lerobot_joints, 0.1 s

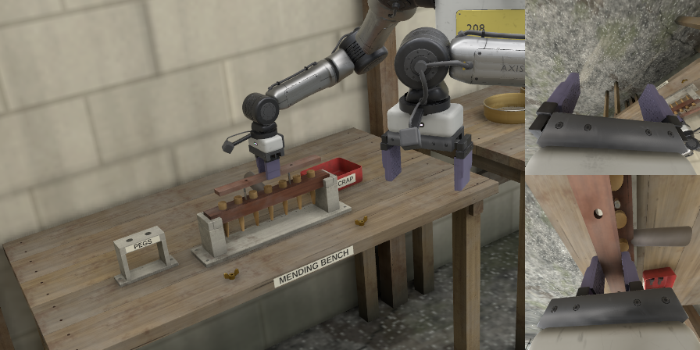R joints -51 31 43 105 52 -79 1, 89 -606 187, 0 0 -100, -44 -90 0, 29. L joints 80 15 -81 90 80 -96 73, 528 -1 452, 0 0 -100, 0 -100 0, 94. Torso joints 596. Base. Camera 1373 335 862, -74 -55 -39, -55 82 -13
{"right_j1.pos": -51.0, "right_j2.pos": 31.4, "right_j3.pos": 42.9, "right_j4.pos": 105.2, "right_j5.pos": 51.9, "right_j6.pos": -78.8, "right_j7.pos": 0.7, "right_grip.pos": 31, "left_j1.pos": 80.1, "left_j2.pos": 15.0, "left_j3.pos": -81.1, "left_j4.pos": 89.6, "left_j5.pos": 80.4, "left_j6.pos": -96.1, "left_j7.pos": 73.3, "left_grip.pos": 100, "t1.pos": 596.2, "forward.pos": 0.0, "left.pos": 0.0, "turn_left.pos": 0.0}

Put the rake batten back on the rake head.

{"right_j1.pos": -51.6, "right_j2.pos": 32.3, "right_j3.pos": 44.4, "right_j4.pos": 102.8, "right_j5.pos": 53.4, "right_j6.pos": -78.3, "right_j7.pos": -1.5, "right_grip.pos": 0, "left_j1.pos": 80.1, "left_j2.pos": 15.0, "left_j3.pos": -81.1, "left_j4.pos": 89.5, "left_j5.pos": 80.4, "left_j6.pos": -96.1, "left_j7.pos": 73.3, "left_grip.pos": 100, "t1.pos": 596.2, "forward.pos": 0.0, "left.pos": -0.1, "turn_left.pos": 0.0}
